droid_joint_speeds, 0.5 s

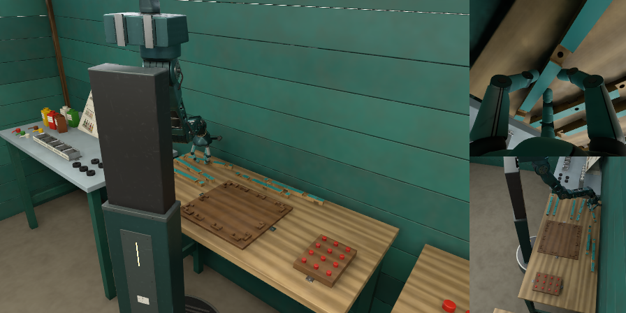R joints -9 26 61 -12 -48 -162, 586 59 23, 0 0 -100, -100 9 0, 34, tips 0 -25 153, 23 13 153, -21 12 153. Torso joints 822. Base. Camera -981 -561 836, 87 25 -43, 28 -96 2

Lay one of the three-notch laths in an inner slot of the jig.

[0.00, 0.01, -0.04, 0.00, 0.03, 0.01, 0.82, 0.000, -0.003, -0.001, -0.013, -0.006, -0.001, -0.002, 0.000, 0.000, 0.000, 0.000, 0.000, 0.000]
